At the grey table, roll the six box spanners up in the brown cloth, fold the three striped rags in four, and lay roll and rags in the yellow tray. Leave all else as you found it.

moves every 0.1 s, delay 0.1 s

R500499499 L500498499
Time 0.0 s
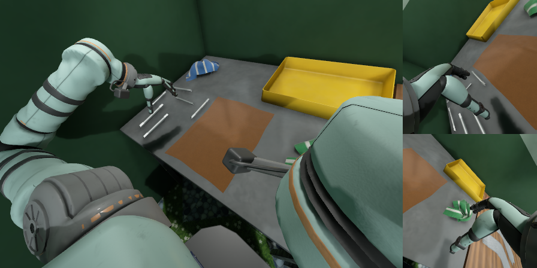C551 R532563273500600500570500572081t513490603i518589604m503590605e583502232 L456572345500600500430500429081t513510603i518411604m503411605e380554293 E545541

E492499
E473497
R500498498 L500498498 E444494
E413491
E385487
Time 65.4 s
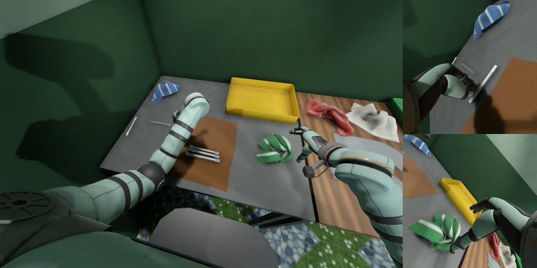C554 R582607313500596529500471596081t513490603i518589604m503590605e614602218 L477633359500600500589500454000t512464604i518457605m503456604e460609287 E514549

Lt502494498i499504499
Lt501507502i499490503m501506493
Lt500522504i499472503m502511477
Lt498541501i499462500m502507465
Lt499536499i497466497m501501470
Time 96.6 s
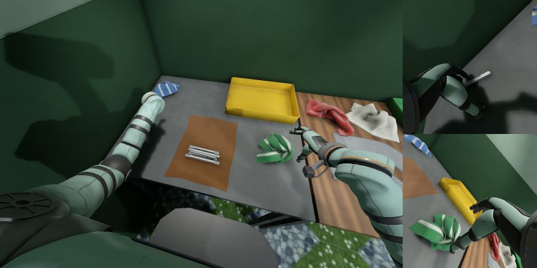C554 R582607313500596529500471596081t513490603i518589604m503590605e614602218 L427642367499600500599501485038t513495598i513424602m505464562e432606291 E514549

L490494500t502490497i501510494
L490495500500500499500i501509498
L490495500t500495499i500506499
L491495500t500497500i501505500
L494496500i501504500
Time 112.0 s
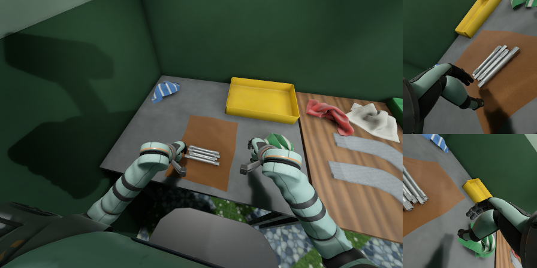C554 R545621311501599511508489599035t513517604i518564605m504566605e584617234 L479630315500600500469500405042t513490605i517436605m504434605e418618252 E514549

R465511479494502500500e482503501 L491504490t500498500i500498500m499500500
R466514479495501500500e492500506 L492506491m500499500
R468516480496501501500e491502501 L493508491499501500500
R473518483e489504495 L494508492i500499500
R477518485e491503494 L494506493500501501500
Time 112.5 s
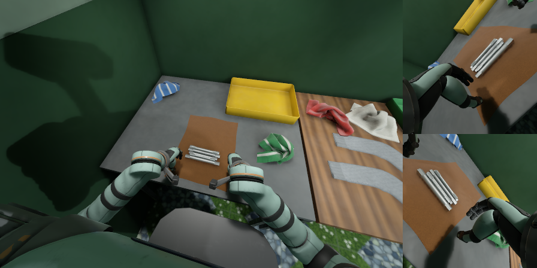C554 R523630302500600502511498599040t512513604i518566605m504566605e572621236 L472634311501600500468500405039t513486604i517434605m503434605e409616248 E514549

R483515488499500500500e495502496 L496504494
R490509492 L498502496
R496504496 L500501498
hold
hold
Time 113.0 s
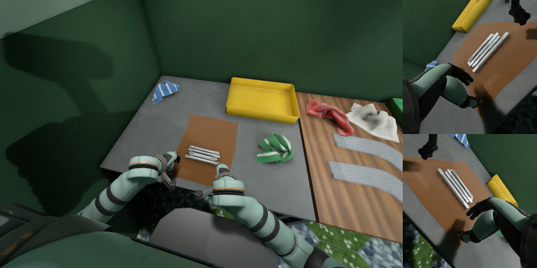C554 R515637297501600500511500599040t512513604i518566605m504566605e569622234 L470637309500600500467500406040t513486604i517434605m504434605e406615245 E514549

L500498499
hold
R501500500 L500500499
R501502501 L501502500
R501505501 L501505501
R501508501 L501507501
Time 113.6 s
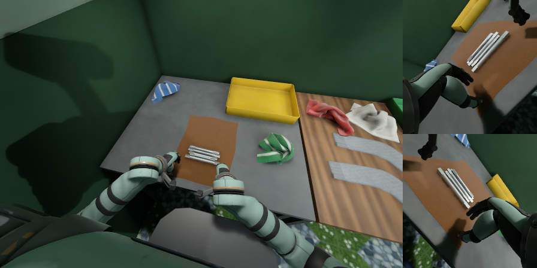C554 R515638297500600500511500599040t512513604i518566605m504566605e570621235 L470638309500600500467499406040t513486604i517434605m504434605e406615245 E514549

R501508502 L501508501
R501508502 L501509501
R501508501 L500507501
R501506500 L500506500
R501504499 L501505499
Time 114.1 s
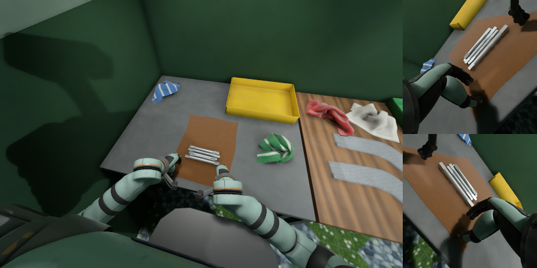C554 R515644298501600500511500599040t512513604i518566605m504566605e573621235 L470644310500600500467500406040t513486604i517434605m504434605e405614244 E514549

R500503499 L501503499
R500502499 L500502499
R500501499
hold
L501499499
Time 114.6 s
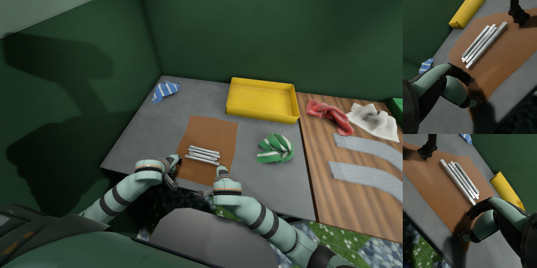C554 R515646298501600500511500599040t512513604i518566605m504566605e573621235 L470646311500600500467500406040t513486604i517434605m504434605e405614244 E514549

hold
hold
hold
hold
hold
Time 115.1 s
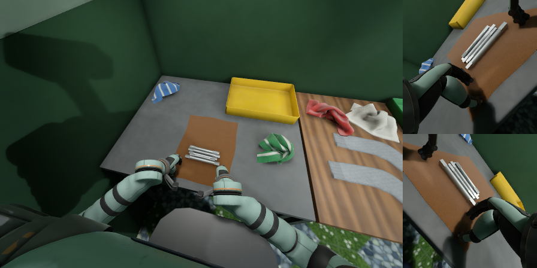C554 R515646298501600500511500599040t512513604i518566605m504566605e573621235 L471646311500600500467500406040t513486604i517434605m504434605e405614244 E514549

Li501500500
hold
hold
hold
Lm500501500
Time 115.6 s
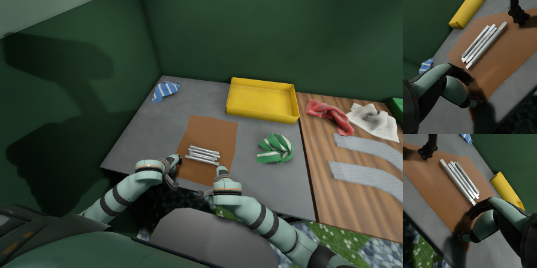C554 R515646298500600500511500599040t512513604i518566605m504566605e573621235 L471646311500600500467500406040t513487604i518435605m504434605e405614244 E514549

Lt500501500
hold
hold
hold
Li500499500
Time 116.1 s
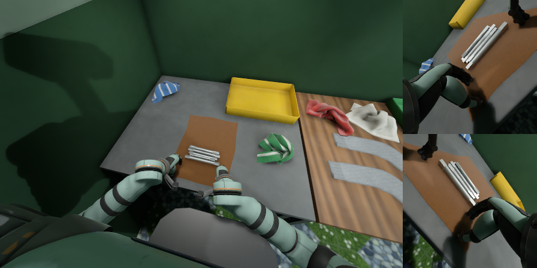C554 R515646298500600500511500599040t512513604i518566605m504566605e573621235 L471646311500600500467500406040t513487604i518435605m504435605e405614244 E514549

Li499499500
hold
hold
Lm500500501
hold
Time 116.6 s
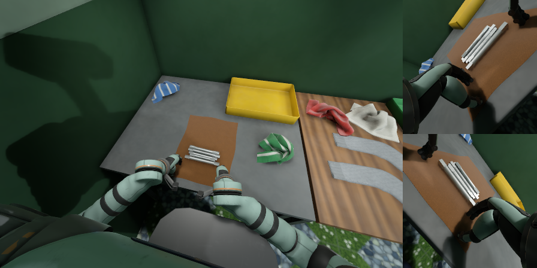C554 R515646298500600500511500599040t512513604i518566605m504566605e573621235 L471646311500600500467500406040t513487604i517434605m504435605e405614244 E514549

hold
L500499499m499499500
Li501500500
hold
hold
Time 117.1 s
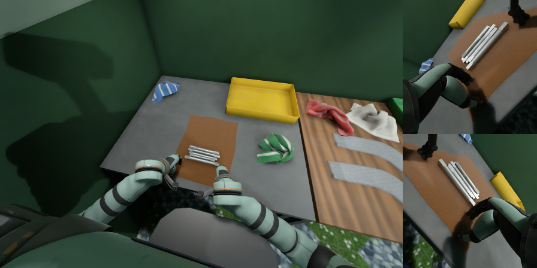C554 R515646298500600500511500599040t512513604i518566605m504566605e573621235 L471646311500600500467500406040t513487604i518434605m503434605e405614244 E514549

Lm500499500
hold
R500499499 L500499499
R500500499 L500500499m501500501
Li499501500
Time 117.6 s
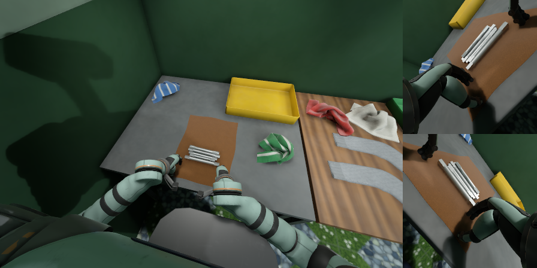C554 R515646298500600500511500599040t512513604i518566605m503566605e573621235 L471646311500600500467500406041t513487604i518434605m503434605e405614244 E514549

hold
hold
R501500500t501502500i500498500m500498500 L501500500t500498500i500502500m500502500
R501500502t501505500i500495500m500495500 L501500501t500495500i500505500m500505500
R501500502 L501500502m500505500
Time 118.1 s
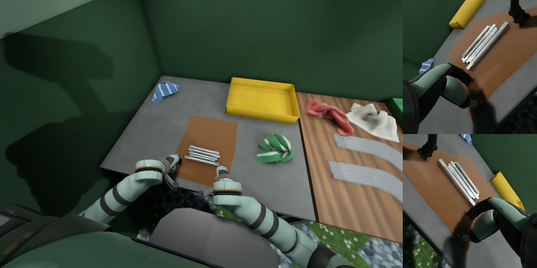C554 R515646299500600500511500599039t512514604i518565605m503565605e574621236 L471646311500600500467500406039t513487604i517436605m504435605e405614244 E514549

R502500502i500496500m500495500 L501500503t500495500i500505500m500505500
R502500503t500504500i500496500m500495500 L501500503t500496500i500505500m500505500
R501500503i500496500m500495500 L501500502t500496500i500505500m500505500
R501500502t500503500i500496500m500495500 L501500502t500496500i500505500m500505500
R501500502t500504500i500496500m500495500 L501500503t500495500i500505500m500505500
